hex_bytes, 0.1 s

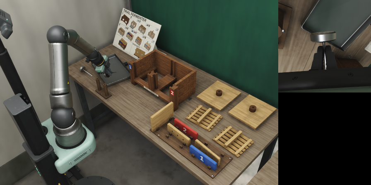R -289 1136 1492, 34 91 24, 26 -34 90, 5. Base. Camera 1234, -6 66 75, 100 9 0

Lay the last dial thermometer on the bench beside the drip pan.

8A280082C84C8BC87DFFF800800800
